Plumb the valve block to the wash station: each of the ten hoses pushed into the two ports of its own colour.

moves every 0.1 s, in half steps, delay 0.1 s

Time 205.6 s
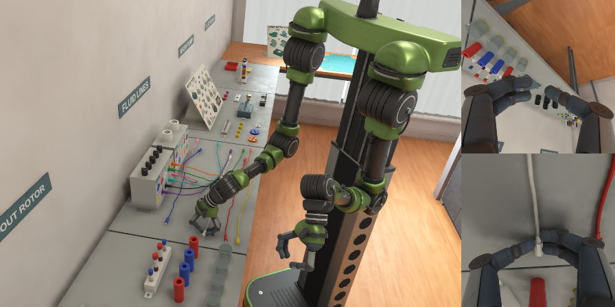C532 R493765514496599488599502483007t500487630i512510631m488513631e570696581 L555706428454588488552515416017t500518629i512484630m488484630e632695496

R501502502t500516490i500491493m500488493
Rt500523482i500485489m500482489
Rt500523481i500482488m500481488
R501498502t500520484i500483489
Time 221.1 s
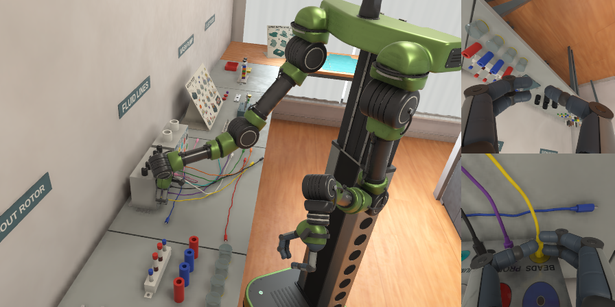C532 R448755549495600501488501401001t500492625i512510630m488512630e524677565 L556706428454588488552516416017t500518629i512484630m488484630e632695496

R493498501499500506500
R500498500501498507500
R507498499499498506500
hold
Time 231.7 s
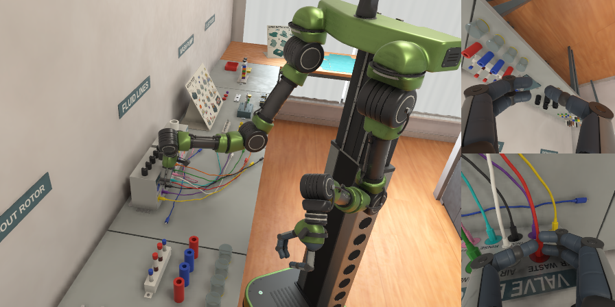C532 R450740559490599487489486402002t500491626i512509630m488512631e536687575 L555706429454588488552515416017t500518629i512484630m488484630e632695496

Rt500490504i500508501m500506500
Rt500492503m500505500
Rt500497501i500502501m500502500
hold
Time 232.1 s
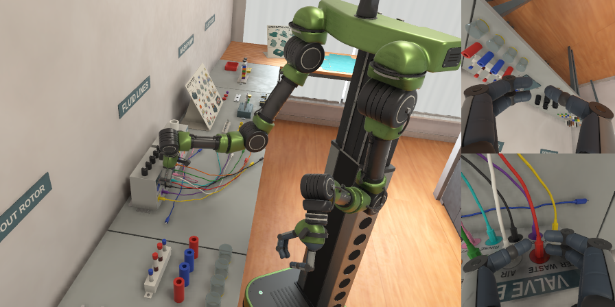C532 R450740559490599487489486402018t500482630i512517630m488517631e536687575 L555706429454588488552515416017t500518629i512484630m488484630e632695496

R503492500m500499500
R507476499498498501500t500501500
R520464497501490502500
R535460493501476502500
R541468480504460502500
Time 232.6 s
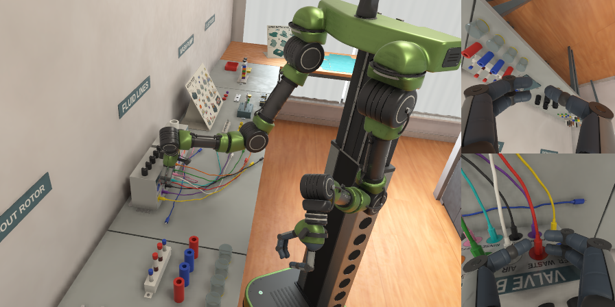C532 R451737559490599487490486401017t500482630i512517631m488517631e537687575 L555706429454588488552515416017t500518629i512484630m488484630e632695496

R537478466507442502500
R528490452507430502500
R517498441508422504500
R510506436508418504500
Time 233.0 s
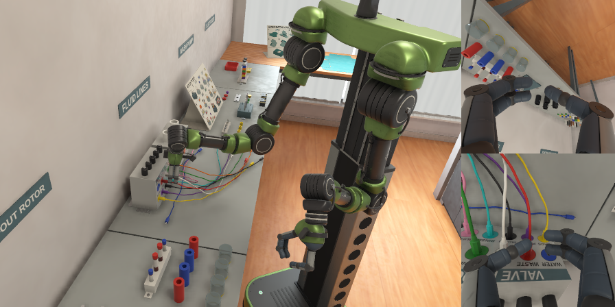C532 R457733555492599487516489402017t500483630i512517631m488517631e543690575 L555706429454588488552515416017t500518629i512484630m488484630e632695496

R508512433508416507500
R510520433505416506500
R515528435505416506500
R513536436503416508500
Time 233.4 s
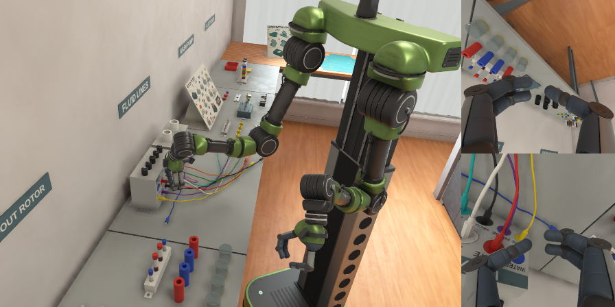C532 R458735544495599489558493419017t500483630i512517631m488517631e548691574 L555706428454588488552515416017t500518629i512484630m488484630e632695496

R508546440503416510500
R499558444502420509500
R489566450500424510500
R482568458499436508500
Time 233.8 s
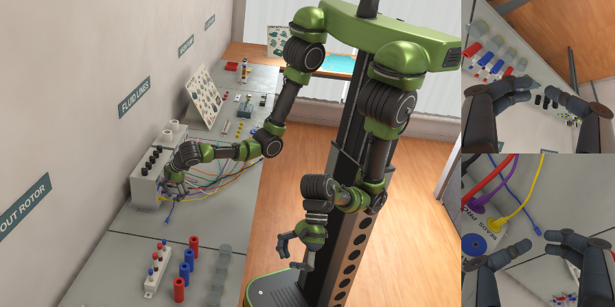C532 R459742535497599489588498452017t500483630i512517631m488517631e552693574 L555706428454588488552515416017t500518629i512484630m488484630e632695496

R478562469498448507500
R479546481499466506500
R487528490
R495512497500492503500
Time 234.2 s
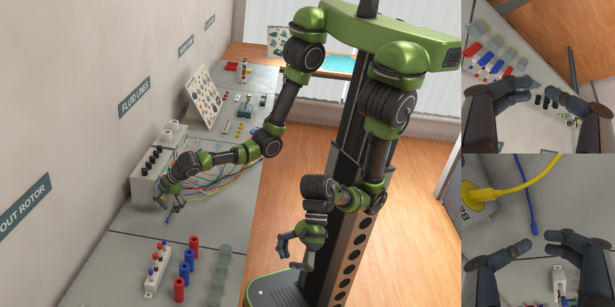C532 R456752529497599489598501482017t500483630i512517631m488517631e551692574 L555706428454588488552515416017t500518629i512484630m488484630e632695496

hold
hold
hold
R501510504
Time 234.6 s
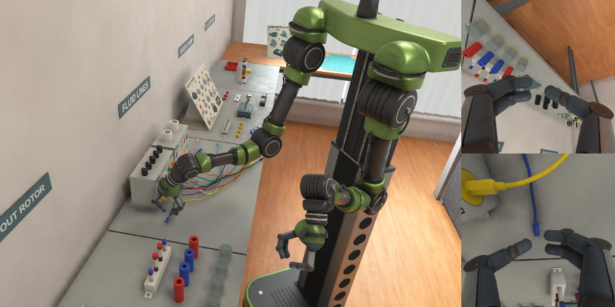C532 R455754528496599488599502485017t500483630i512517631m488517631e550692574 L555706428454588488552515416017t500518629i512484630m488484630e632695496

R501522507
R500540513
R500552513
R502554512
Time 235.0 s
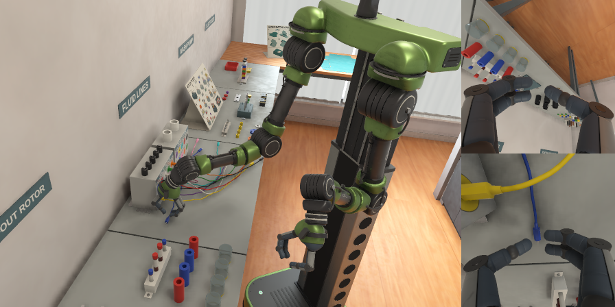C532 R455758529496599488599502485017t500483630i512517631m488517631e550692574 L555706428454588488552515416017t500518629i512484630m488484630e632695496

R501548507t500505500i500495500m500496500
R501532504m500495500
Rt500505500i500494500m500495500
Rt500505500i500494500m500495500
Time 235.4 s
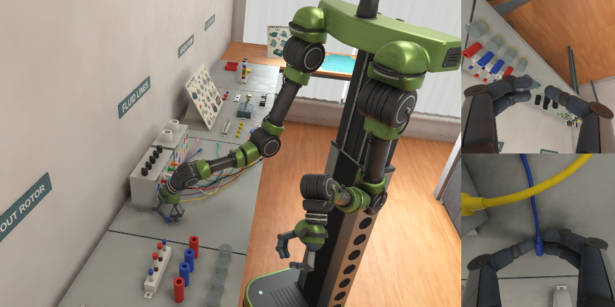C532 R455765530496599488599502485009t500487630i512513631m488513631e549692574 L555706428454588488552515416017t500518629i512484630m488484630e632695496

Rt500500499i500495500m500501500
Rt500505497i500496498m500496498
Rt500515489i500489493m500488493
Rt500523482i500483489m500482489
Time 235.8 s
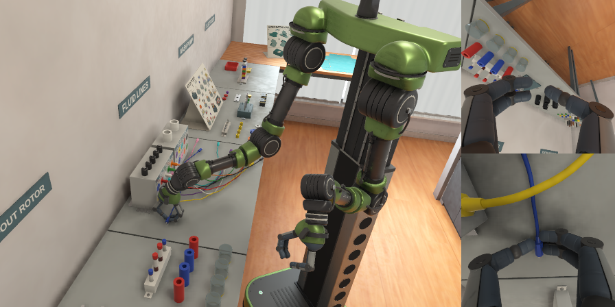C532 R455765530496599488599502485006t500488629i512510631m488512630e549692573 L555706428454588488552515416017t500518629i512484630m488484630e632695496

R501498502499502498500t500523481i500482488m500480488
R501484502499504498500t500520484
R504464502499508498500
R507432502499522498500
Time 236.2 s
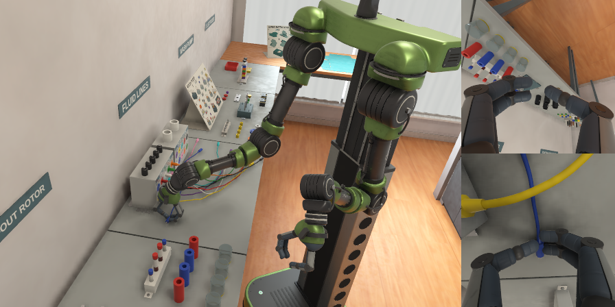C532 R455764530497599488599501484001t500492625i512510630m488512631e549692573 L555706428454588488552515416017t500518629i512484630m488484630e632695496

R512408506499540496500
R517400512499558496500
R523406520499570493500
R527424527498578491500
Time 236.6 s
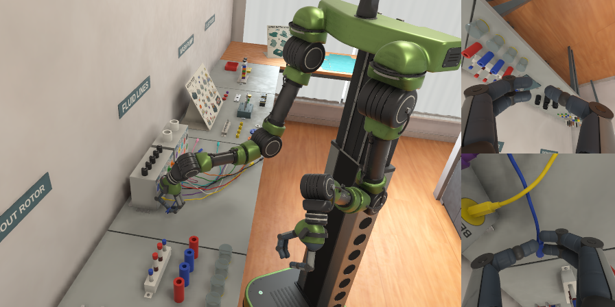C532 R456751531496599488593500463001t500492625i512510630m488512631e550692574 L555706429454588488552515416017t500518629i512484630m488484630e632695496

R528440532497582492500
R527456537495584491500
R524468540495584491500
R521478542494582492500
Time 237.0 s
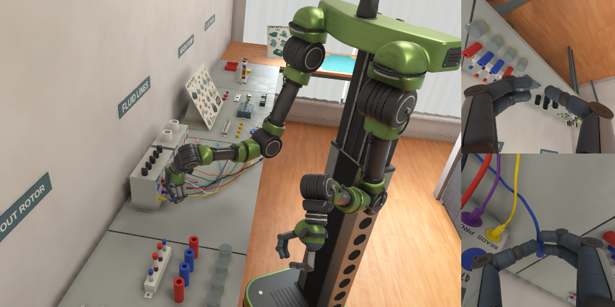C532 R460742536495599488569495427001t500492625i512510630m488512631e550692573 L555706428454588488552515416017t500518629i512484630m488484630e632695496

R515484542495582494500
R510490541493582495500
R503494539493582495500
R492498535495576497500
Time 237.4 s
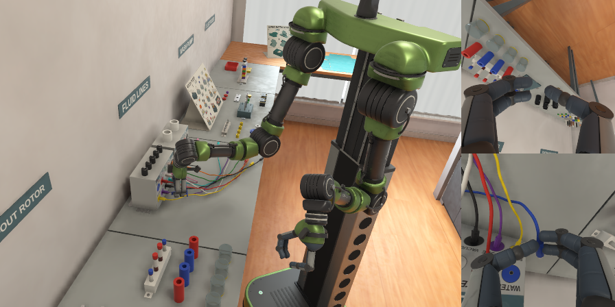C532 R462740542492599487530490405001t500492625i512510630m488512631e549691573 L555706428454588488552515416017t500518629i512484630m488484630e632695496

R482500529495568497500
R472502522496552498500
R467500516496536498500
R475500510
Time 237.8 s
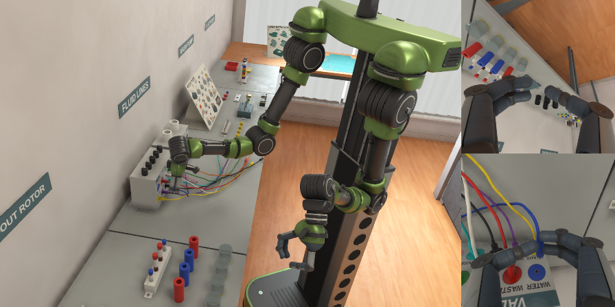C532 R459740547489599487495486401001t500492625i512510630m488512631e544690573 L555706428454588488552515416017t500518629i512484630m488484630e632695496

hold
hold
hold
hold
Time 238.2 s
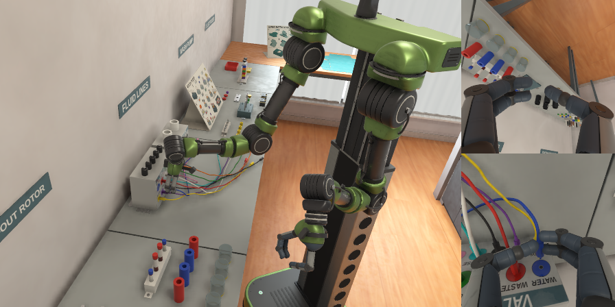C532 R457740547489599487489486402001t500492625i512510630m488512631e540688572 L555706428454588488552515416017t500518629i512484630m488484630e632695496

R500498500
R498498501
R487498503
R476498501
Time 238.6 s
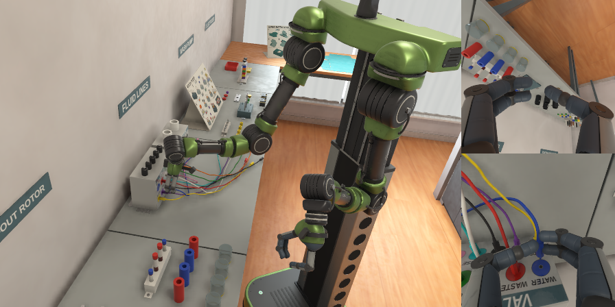C532 R456740547489599487490486402001t500492625i512510630m488512631e540688572 L555706428454588488552515416017t500518629i512484630m488484630e632695496

R470498504
R470498504
R472498507
R474498506500502500500
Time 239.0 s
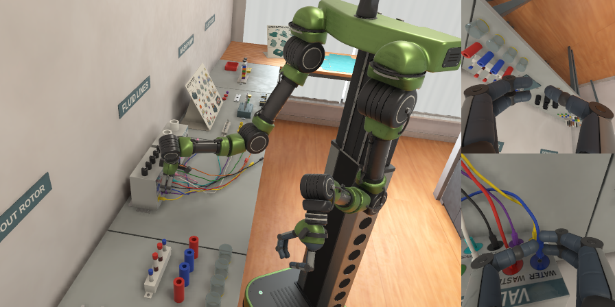C532 R452740548489599487490486402001t500492625i512510630m488512631e536686571 L555706428454588488552515416017t500518629i512484630m488484630e632695496

R474498506500502497500
R469496506500502497500
R462494507499502496500
R457494506
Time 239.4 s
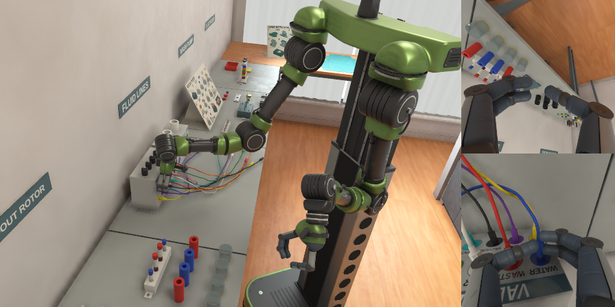C532 R449740548491599487489486402001t500492625i512510630m488512631e532684570 L556706428454588488552515416017t500518629i512484630m488484630e632695496

R459494507499502498500
hold
R482498504500502503500
R493498501499500506500
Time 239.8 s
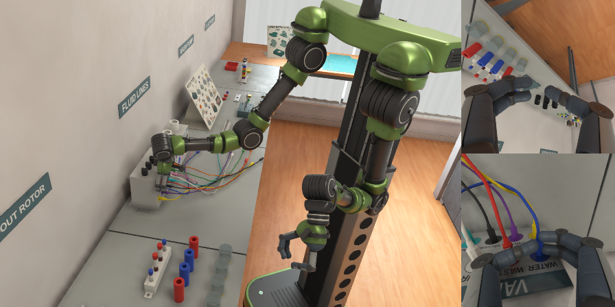C532 R448740549493599487488486402001t500492626i512509630m488512631e529682570 L556706428454588488552516416017t500518629i512484630m488484630e632695496

R500498500501500507500
R506498501501498507500
R507498499
R506498501
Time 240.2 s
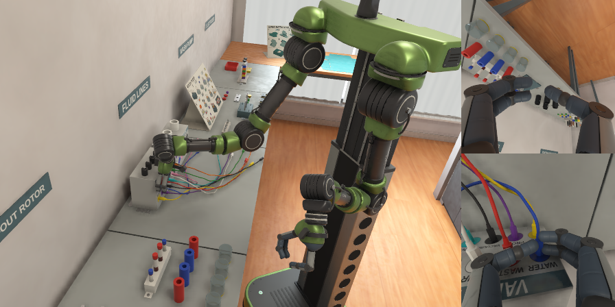C532 R448740548490599487488486402001t500492626i512509630m488512631e531683570 L555706428454588488552515416017t500518629i512484630m488484630e631695496

hold
hold
hold
hold
Rt500517487i500484490m500483488
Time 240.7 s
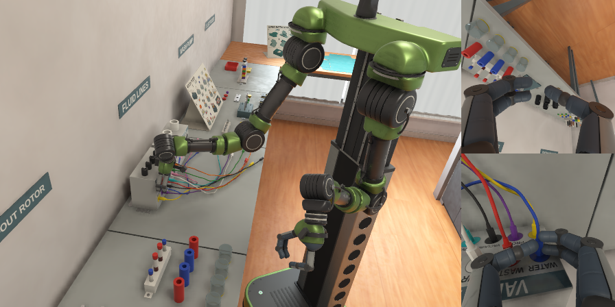C532 R448740548489599487489486402001t500492626i512509630m488512631e532684570 L555706429454588488552515416017t500518629i512484630m488484630e632695496

Rt500508495i500493495m500491494
Rt500495501i500503499m500501498
Rt500491503i500507500m500505499
Rt500489504i500508501m500505500
Rm500505500
Rt500497501i500502501m500502500
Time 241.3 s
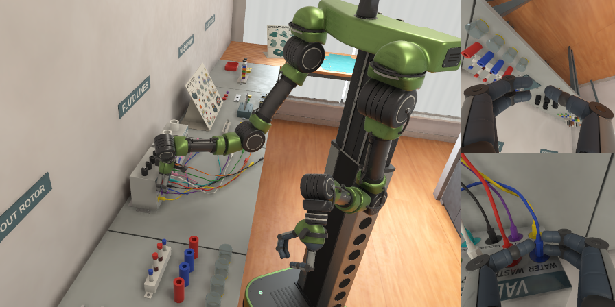C532 R448740548489599487489486402013t500484629i512515630m488515630e533684570 L555706428454588488552515416017t500518629i512484630m488484630e632695496

hold
R506492501498500501500m500499500
R512480503498498504500
R527468512496496511500
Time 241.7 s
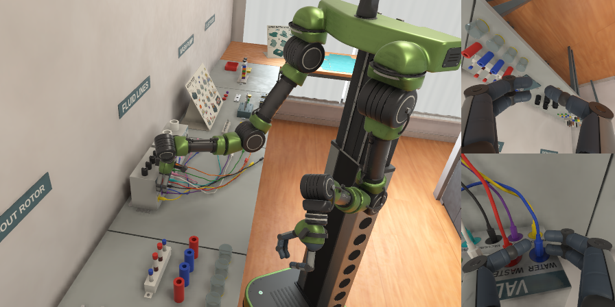C532 R448739548489599487489486402018t500482629i512517631m488517630e533684570 L555706428454588488552515416017t500518629i512484630m488484630e632695496

R545458531494490518500t500501500
R566448555491486525500t500492500i500509500m500509500
R586440582491482527500t500485500i500515500m500515500
R601434598491480527500
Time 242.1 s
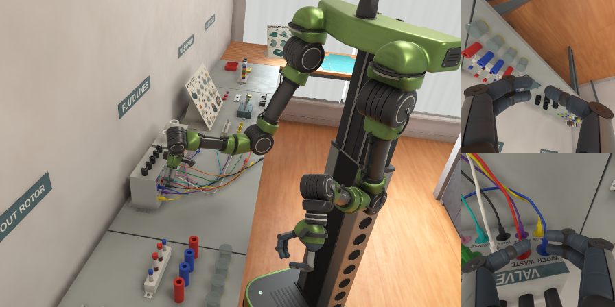C532 R455733553480597483496482402025t500478630i512520631m488520630e542689575 L555706428454588488552515416017t500518629i512484630m488484630e632695496

R609428608494480528500t500492500
R613424607497480525500
R614420601501482524500
R613418594503484523500
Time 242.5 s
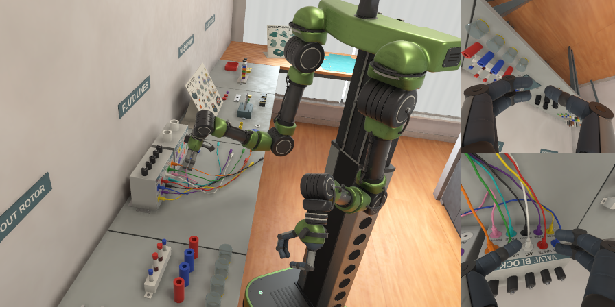C532 R471722569469592477509479403046t500468630i512531631m488531630e566696585 L555706429454588488552515416017t500518629i512484630m488484630e632695496

R607418583506486521500
R593426569505488516500
R573440550506490513500
R549460533
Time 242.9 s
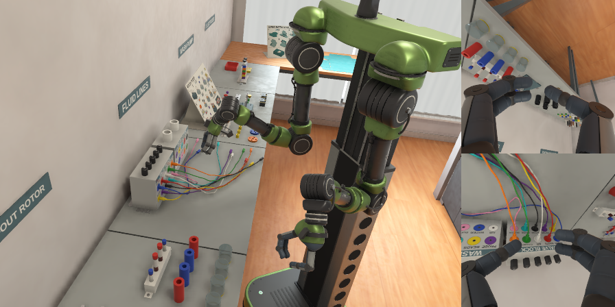C532 R487710582461589476519483403047t500467630i512532631m488531630e586696589 L555706429454588488552515416017t500518629i512484630m488484630e632695496

R527478517
R512490508
hold
hold
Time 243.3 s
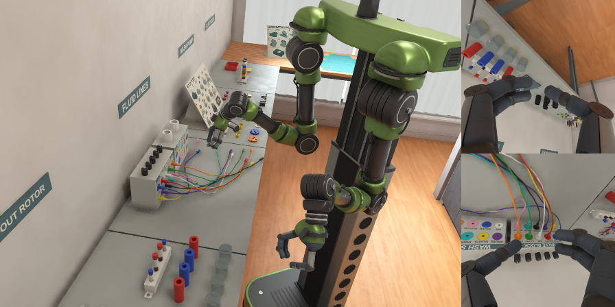C532 R491706585459588477521484404047t500467630i512532631m488531630e593695590 L555706429454588488552515416017t500518629i512484630m488484630e632695496

hold
hold
B500498495
B500494487
B499490478
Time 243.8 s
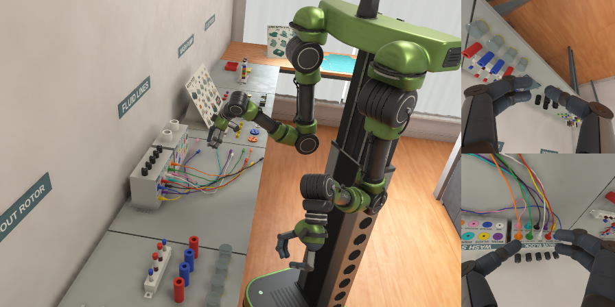C532 R491706586459588477521485403047t500467630i512532631m488531630e593695590 L554706429454588488552515416017t500518629i512484630m488484630e631695496

B499487469
B499483460
B499479452
B498476445
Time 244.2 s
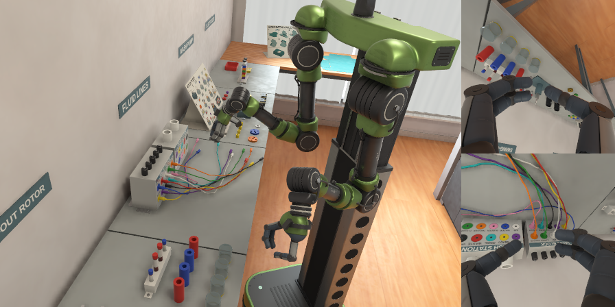C532 R494706601457588481512485402047t500467630i512532631m488531630e596695597 L543706440453588492544515411017t500518629i512484630m488484630e625695500

B497474438
B497472432
B497469427
B497467424
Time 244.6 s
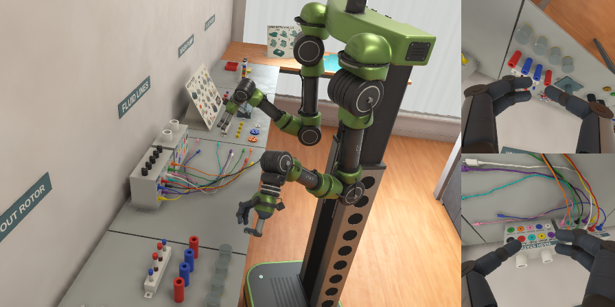C532 R503706633454588489494484401047t500467630i512532631m488531630e603695610 L522706465453588501527515405017t500518629i512484630m488484630e614695510

B496466421
B496466418
B496465417
B497465418
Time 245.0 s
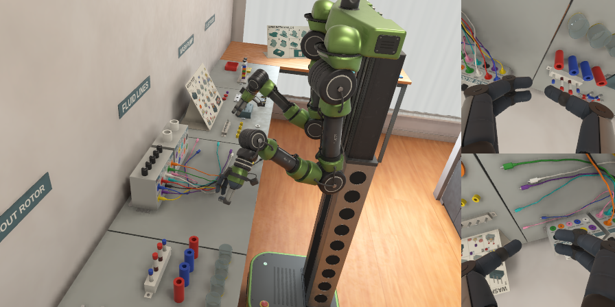C532 R521706667453588498474484405047t500467630i512532631m488531630e615695625 L505706498454588510507515401017t500518629i512484630m488484630e603695525

B496466419
B496467421
B497468425
B497470429
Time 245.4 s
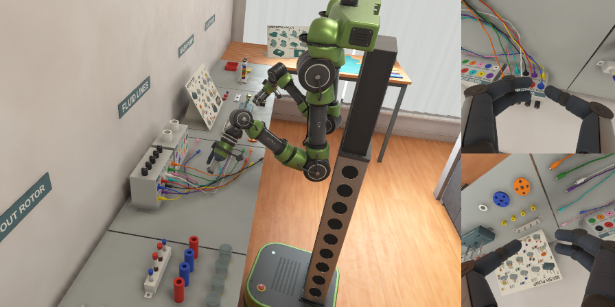C532 R554706704454588511449484415047t500467630i512532631m488531630e632695637 L493706547458588522480515403017t500518629i512484630m488484630e595695543

B497472434
B498475440
B499478448
B499481455
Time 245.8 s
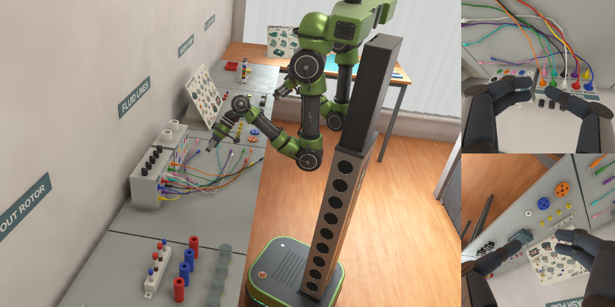C532 R584706725457588520433484427047t500467630i512532631m488531630e647695644 L493706583464588530461515409017t500518629i512484630m488484630e592695559

B499484463
B499488472
B499492481
B500496490
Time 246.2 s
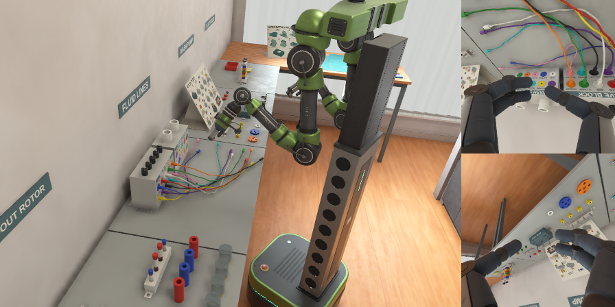C532 R603706734460588525426484435047t500467630i512532631m488531630e656695647 L496706604467588534451515414017t500518629i512484630m488484630e592695568

hold
hold
hold
hold
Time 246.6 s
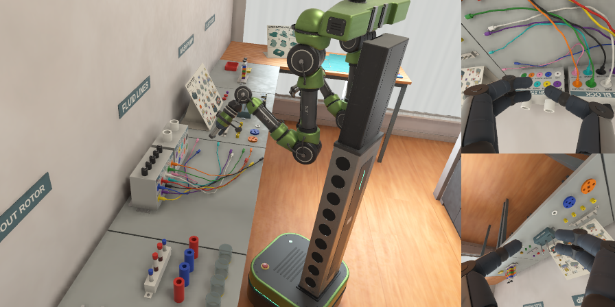C532 R606706735460588526424484436047t500467630i512532631m488531630e657695647 L497706606468588535450515415017t500518629i512484630m488484630e592695570

hold
L504498502500502500500
L507496512497508500500
L511496524495518497500
